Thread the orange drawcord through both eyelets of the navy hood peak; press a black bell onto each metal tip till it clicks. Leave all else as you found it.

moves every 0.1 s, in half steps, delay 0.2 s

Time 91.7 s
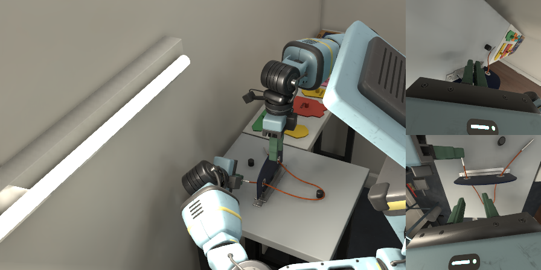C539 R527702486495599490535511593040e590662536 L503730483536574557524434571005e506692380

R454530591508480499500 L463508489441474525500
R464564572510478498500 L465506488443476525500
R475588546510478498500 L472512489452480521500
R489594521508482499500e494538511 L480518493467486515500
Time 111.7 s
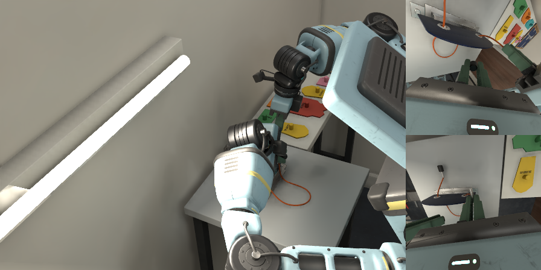C539 R535705507483598498524506597005e607661552 L532705482552567553523429567017e506687379

R525482449504426509500 L466456501553548477500
R525492449504432509500e501504504 L470468501548544479500e505548550
R520496453504442509500 L481482505540536482500e506534554
R503496464502464506500 L504496509524522490500
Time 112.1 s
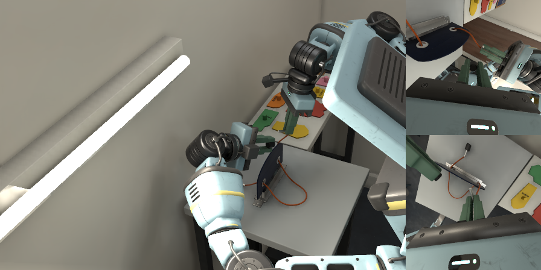C539 R540701496478597491469502595005e608662553 L525695482579535550525407525017e506700386

R488496475501484502500 L520504513509508496500
R486496486 L519504510
R494498496
hold
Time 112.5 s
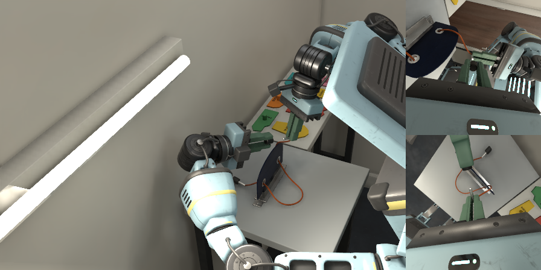C539 R539700491477597488453500588005e605662551 L527695484586525545523403512017e507704391

hold
hold
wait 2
L512504504
L524506508
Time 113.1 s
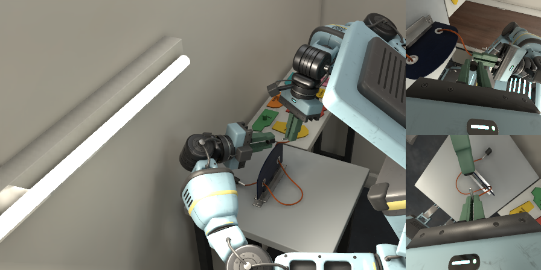C539 R539700491477597488454500589005e605662551 L527695485585526545523403512017e507704391

L524508508
L518506508
L516506507
L514506508
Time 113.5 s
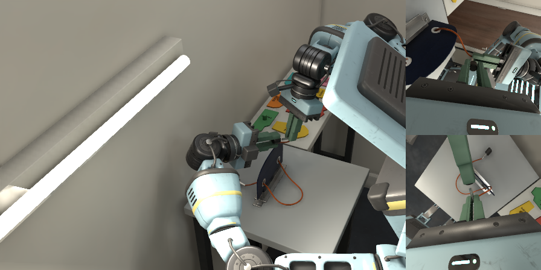C539 R539700491477597488454500589005e605662551 L531697486585526545523403512017e507705391

L509502505
hold
L500500500
hold
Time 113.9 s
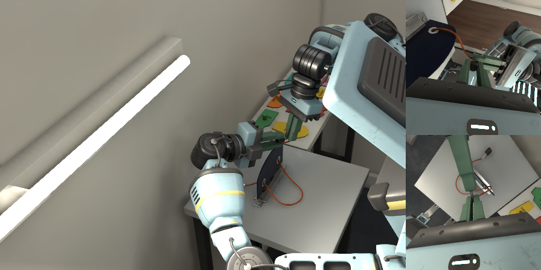C539 R539700491477597488454500589005e605662551 L533697487585526545523403512017e507706392

hold
R497498497 L505502502
R491496495499498503500 L509502505
R489496494 L510502505
R489496494499500503500 L510504505
R488496492 L514504508
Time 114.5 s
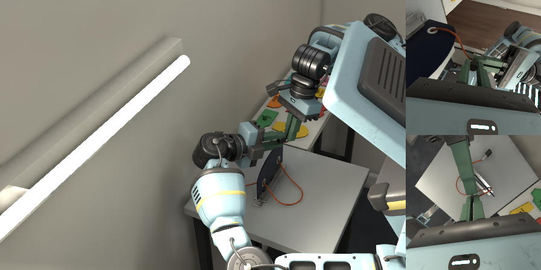C539 R538700490477597488453500588005e604662550 L534698487585526546523403512017e507706392

R486494491498500505500 L519504510
R483494489 L521506511
R485494489496498506500 L521506511
R487494490
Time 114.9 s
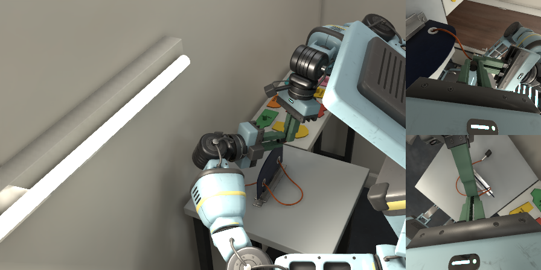C539 R537700490478597489454500589005e603662549 L534698488585526546523403512017e507707392

hold
hold
R493494494501500497500 L516504509503502492500
R496496495506500487500 L513504506509502484500
R499498496511500479500 L508504503513500478500
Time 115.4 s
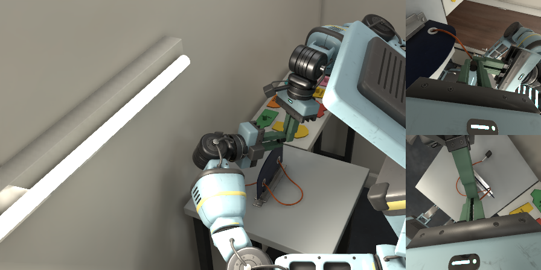C539 R537699490478597489453500589005e602661548 L534698488585525546522403512016e507708392

R499496498514498475500 L505504502513500473500
R502496499514498475500 L505502502513500473500
R503496501511500479500 L503502501513500478500e516550507
R502498499508500486500 L503502501509500486500
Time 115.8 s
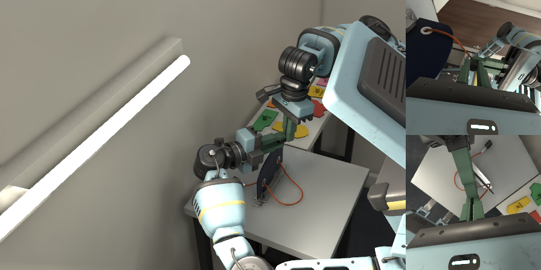C539 R538699490496600498453500588005e596659540 L535698488588506547505400503016e509717392

R502500499503500492511
L501504502501500497500
hold
hold
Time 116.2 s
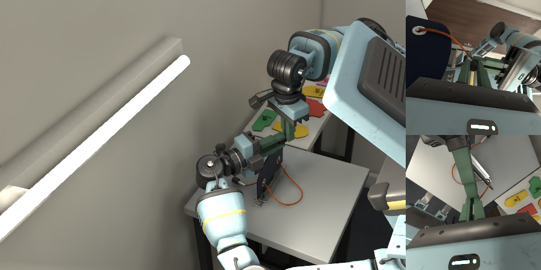C539 R538699490505600502453500588016e594658537 L535698487588496547497400498016e511721392

R501500502
R512502508
R522506513
R526508516e521496520
R522506513
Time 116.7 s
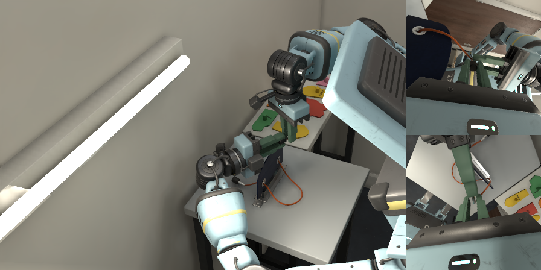C539 R541699491505600502453500589016e595658539 L535698488588496547497400498016e511721392

R514502508
hold
hold
R500500500500500500484
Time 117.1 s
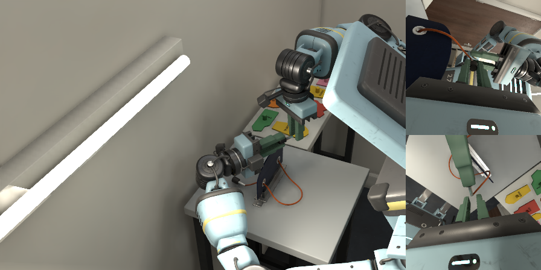C539 R544700493505600502453500588016e598658542 L535698488588496547497400498016e511721392

hold
hold
hold
hold
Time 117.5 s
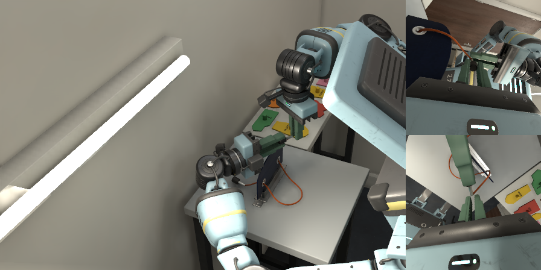C539 R544700493505600502453500588000e598658542 L535698488588496547497400498016e511721392

hold
R493500498 L506502504
R490500495501500502500 L511502506
R489502494499500503500 L514502509
R489502494 L519502510
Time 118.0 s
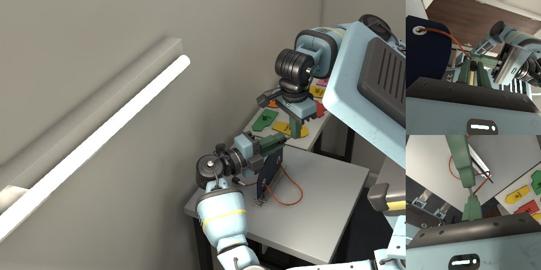C539 R543700493505600503453500588000e597658541 L535698488588497547497400499016e511721392

R486502492 L521500511
R483502489498500505500 L527500513503502497500
R481502490 L529500514
R483504489 L531500514
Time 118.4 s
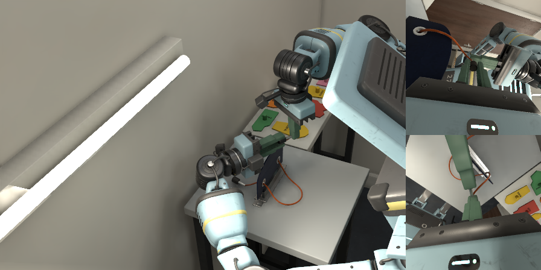C539 R542700492505600503454500589000e597658541 L535698488588497548497400499017e511721392

L531500514
hold
R489502494
hold
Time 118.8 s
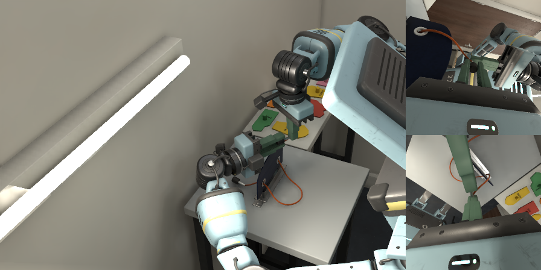C539 R541700492505600503454500589000e596658540 L535698488588498548498400499016e511721392

hold
R494502496 L526500511
R498502501499500503500 L521500509
R503500501 L516500507
R505500502500500500500 L513500506
R506500504 L510500505
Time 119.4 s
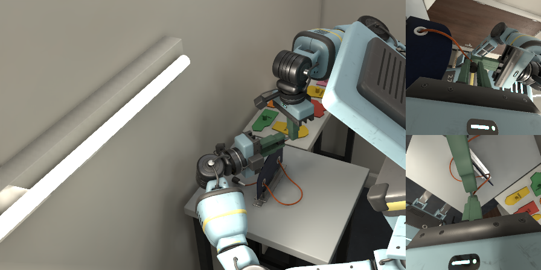C539 R542700492504600503454500589000e597658540 L535698488588498547498400499016e511721393

R504502505500500500520 L508500503
R503500503
hold
hold
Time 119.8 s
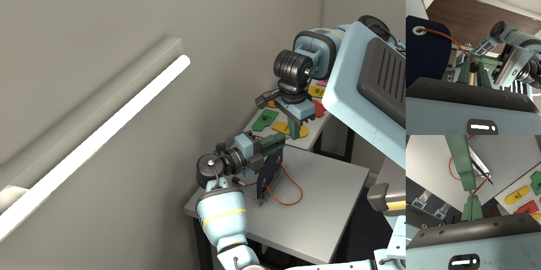C539 R543700492505600503454500589015e597658541 L535698488588497547497400499016e511721393

hold
R495498498
R489496494
R486496492
R490496495
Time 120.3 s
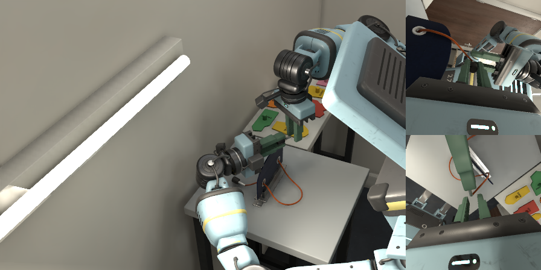C539 R542700492505600503454500589020e596658540 L535698488588497547497400499016e511721393

hold
R500498500
R500500500500498500480
R500500500
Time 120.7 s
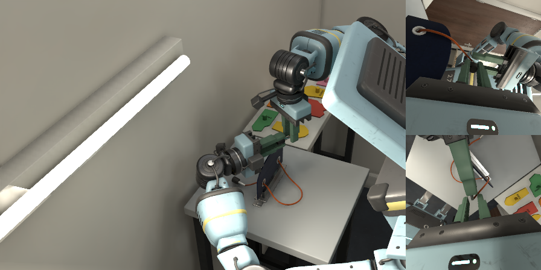C539 R540699491505600503454500589020e595658538 L535698488588497547497400499016e511721393

hold
hold
hold
hold
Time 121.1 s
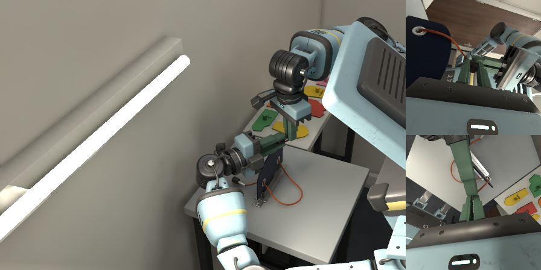C539 R540699491505600503453500588005e595658538 L535698488588497547497400499016e511721393

R503500501 L506502504
hold
hold
hold
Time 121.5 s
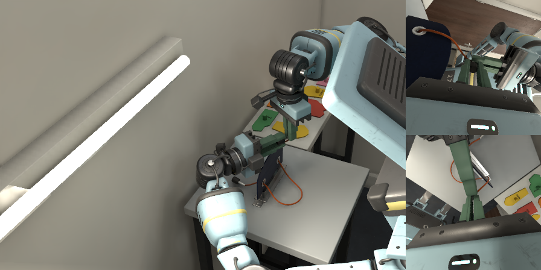C539 R540699491505600503453500588005e595658538 L535698488588497547497400499016e511721393

L505502502
R505500502 L503502503
hold
L503502501
R505500502499500498500
L501502502
R506500504
hold
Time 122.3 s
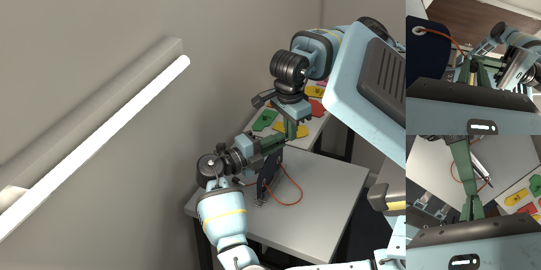C539 R540699491504600502454500589005e595658539 L535698488588497547498400499016e511721393

hold
L501500502500500500500
hold
hold
R503500501
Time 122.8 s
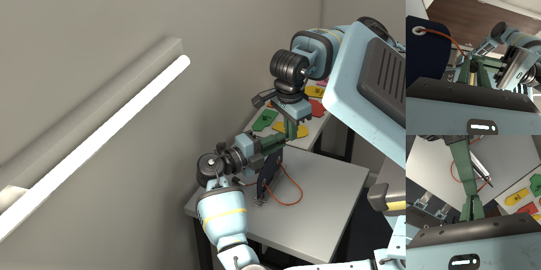C539 R540699491504600502454500589005e595658539 L535698488588498547498400499016e511721393

hold
L500500500500500500500
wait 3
L500500500500500500519
hold
hold
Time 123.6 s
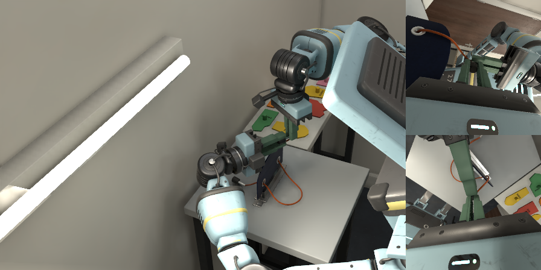C539 R541699491505600502453500588005e595658539 L536698488588498547498400499032e511721393

hold
L497500499
L481502490502500495500
R498500501 L462504479504500494534
R478502511501512504500 L449496462
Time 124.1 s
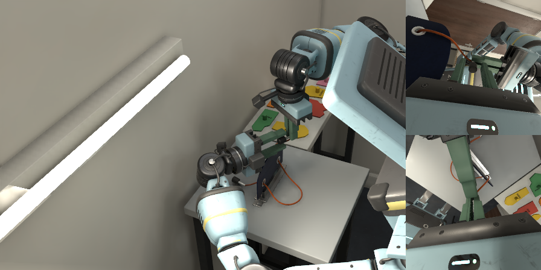C539 R541699491505600502453500588005e595658539 L535698488588498547498400499035e511722393

R456506524500526506500 L443480447
R430512540500542511500 L449468442
R415518551501552513500 L461464444e491476465
R416538550500562515500 L475470458e493480471
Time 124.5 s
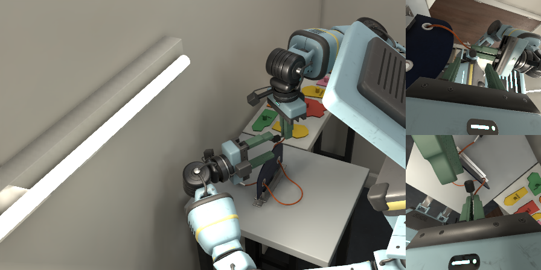C539 R534700495502600502466499594005e593660538 L524695479588495547496400497069e510720387

R430562540500568517500 L485480472
R455588526503566518500e494530511 L493490488
R477604513502562516500e501530519
R493596505501552513500e500528517
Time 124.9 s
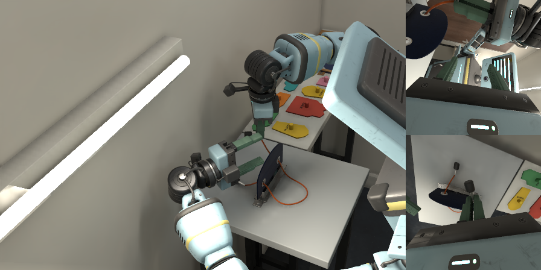C539 R518710505493600504512497599005e590665537 L519690470588495547496400497069e508717383

R498580501500540511500e498524512
R500556500498524507500
R500538500499512503500
R501528502
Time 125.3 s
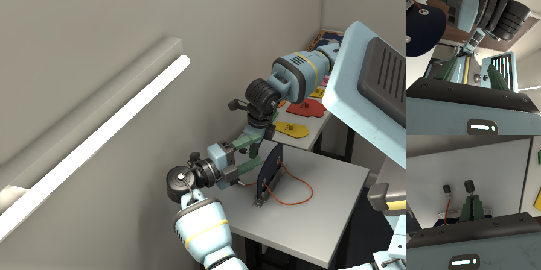C539 R516730506486599508546499589005e590670540 L519690470588495547496400497069e508717383

R500526500500502500500
R500524500
R500522500
R500514500
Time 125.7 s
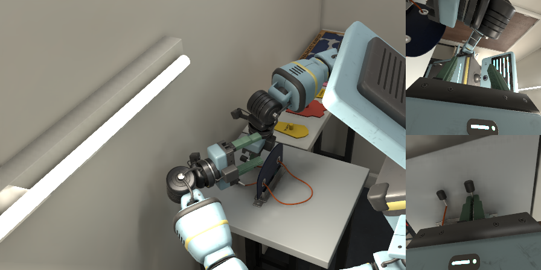C539 R516737506485599508550500587005e589673541 L519690470588495547496400497069e508717383

R500506500500500500521
hold
hold
hold
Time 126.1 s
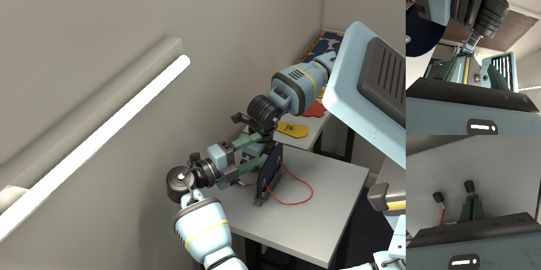C539 R516739506485599508550500587014e589674541 L519690470588495547496400497069e508717383

hold
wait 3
R502498499
hold
hold
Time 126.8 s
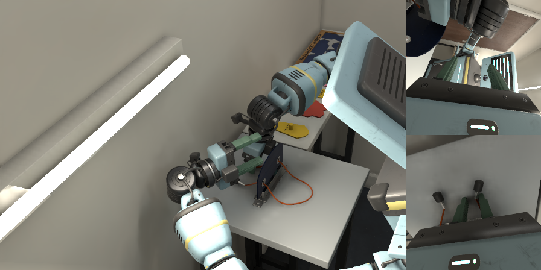C539 R516739506485599508549500587026e589674541 L519690470588495547496400497069e508717383

hold
R500476500
R501450502500500500540
R507424512501500502540
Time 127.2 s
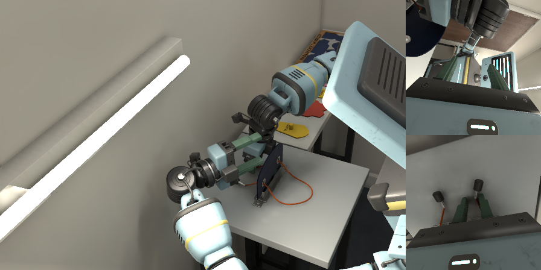C539 R516737506485599508549500587026e589673541 L519690471588495547496400497069e508717383

R514410525500500500540
R522414539e534456515
R525428546
R521450537
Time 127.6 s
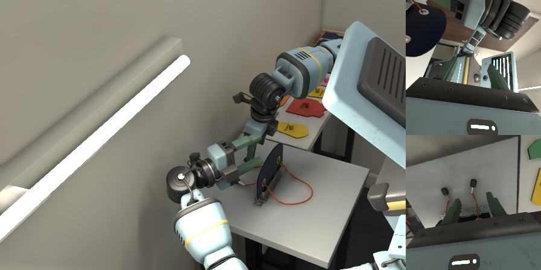C539 R519719511485598508549500587070e595665543 L519690470588495547496400497069e508717383

R513470523
R506484510
hold
hold
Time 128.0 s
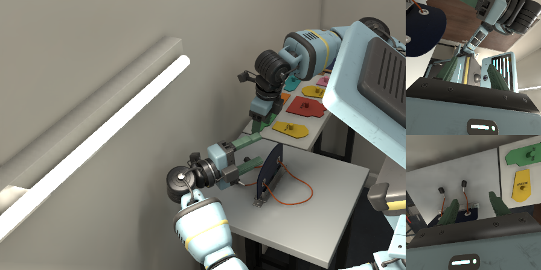C539 R522711517485599508549500587070e599662546 L519690470588495547496400497069e508717383

hold
hold
hold
hold
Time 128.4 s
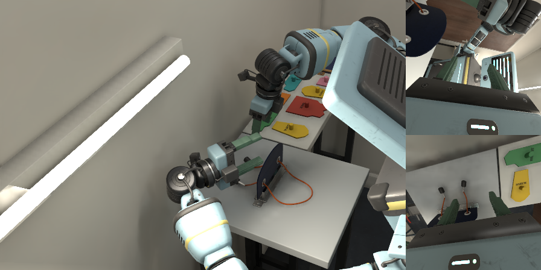C539 R522711517485599508550500587070e599662546 L519690470588495547496400497069e508717383

hold
hold
hold
hold
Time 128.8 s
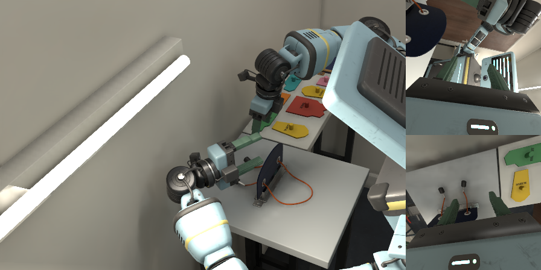C539 R522711517485599508550500587070e599662546 L519690470588495547496400497069e508717383

done
